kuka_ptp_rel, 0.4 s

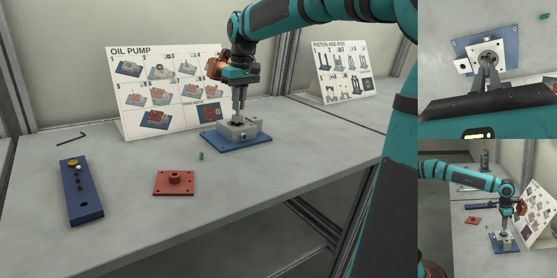R joints 34 0 102 0 77 -16, 552 -335 113, 0 0 -100, 31 95 0, 11. Camera 120 297 375, 59 -67 -45, -74 -67 3

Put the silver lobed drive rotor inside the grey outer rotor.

PTP_REL {A1 -0.03, A2 0.11, A3 0.63, A4 0.00, A5 -0.74, A6 0.03}
GRIP(0.3)
